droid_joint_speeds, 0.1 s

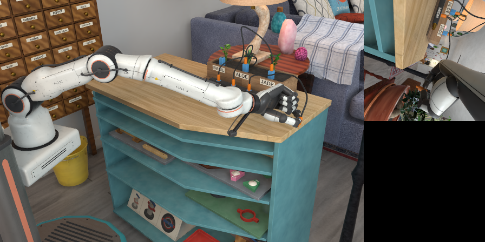R joints 77 62 50 -78 -39 9, 396 -916 82, 15 -92 -37, 99 16 0, 0, tips 25 51 154, 26 78 157, 9 64 89, -15 61 79, -32 60 72. Torso joints 466. Camera -820 -1060 738, 78 39 -48, 42 -91 -5

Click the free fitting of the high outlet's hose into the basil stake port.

[-0.02, -0.24, 0.29, 0.09, 0.02, -0.11, 1.00, 0.000, 0.000, 0.000, 0.000, 0.000, 0.000, 0.000, 0.000, 0.000, 0.000, 0.000, 0.000, 0.000, 0.000, 0.000, 0.001]
